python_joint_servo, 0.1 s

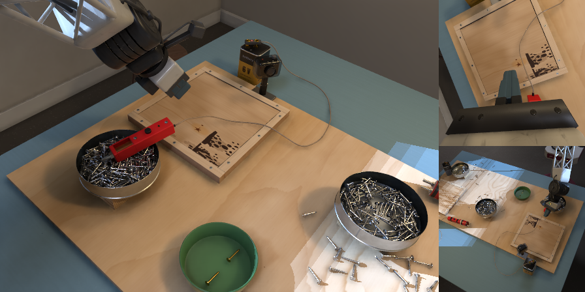R joints -16 35 2 96 -46 22 -112, 1017 230 141, 56 -12 -82, -22 -98 0, 0. Camera 571 -215 601, 57 42 -70, 64 -77 6
arm.servo_j([-0.277, 0.614, 0.030, 1.674, -0.810, 0.386, -1.949])
arm.gripper.move(0.000)

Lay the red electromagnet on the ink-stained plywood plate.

arm.servo_j([-0.279, 0.587, 0.046, 1.699, -0.873, 0.378, -1.877])
arm.gripper.move(0.040)
